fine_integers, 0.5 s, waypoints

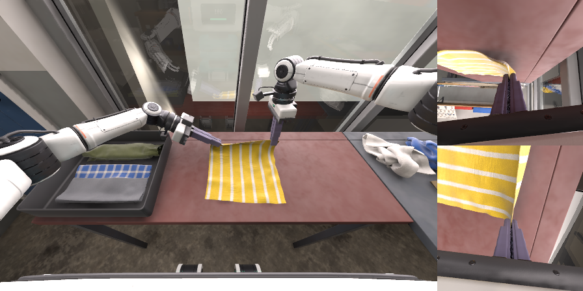R 538 -217 860, -17 -7 -98, 99 0 -17, 2. L 540 4 852, -8 -87 -48, 99 0 -16, 2. Base. Head 0 49. Camera 148 0 1281, 66 0 -75, 0 -100 0
53818,-21676,85996,-21618,-21658,2561,193,53967,424,85203,15378,16836,-10725,191,0,0,0,-17,8513

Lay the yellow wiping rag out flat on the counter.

56777,-21719,84263,-21550,-21592,2799,0,56934,442,83500,15324,17020,-10902,0,-4,5,2,-20,8513
